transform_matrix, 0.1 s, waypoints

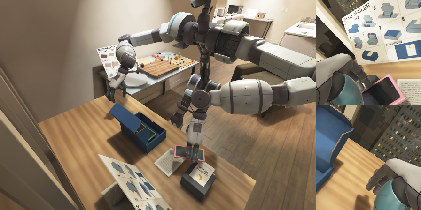R 613 -240 156, 0 0 -100, 100 2 0, 66, tips 21 15 153, 30 101 155, 6 101 154. L 600 344 142, 0 3 -100, -81 -58 -2, 49, tips 21 -25 153, 30 -93 154, 6 -96 155. Base. Camera 1031 522 751, -58 -54 -62, -70 71 4
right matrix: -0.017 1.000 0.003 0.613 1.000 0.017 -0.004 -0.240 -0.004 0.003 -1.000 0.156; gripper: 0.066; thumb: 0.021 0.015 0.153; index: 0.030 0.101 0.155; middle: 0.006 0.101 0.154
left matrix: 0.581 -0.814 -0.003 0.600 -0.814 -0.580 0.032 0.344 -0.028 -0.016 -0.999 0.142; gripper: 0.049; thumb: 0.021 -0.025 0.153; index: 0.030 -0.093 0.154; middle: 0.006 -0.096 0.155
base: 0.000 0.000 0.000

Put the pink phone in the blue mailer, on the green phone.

right matrix: -0.017 1.000 0.003 0.613 1.000 0.017 -0.003 -0.240 -0.003 0.003 -1.000 0.155
left matrix: 0.251 -0.968 0.013 0.590 -0.968 -0.251 0.021 0.229 -0.017 -0.018 -1.000 0.143; gripper: 0.035; thumb: 0.025 -0.059 0.144; index: 0.030 -0.074 0.150; middle: 0.006 -0.084 0.152
base: -0.001 0.000 0.000
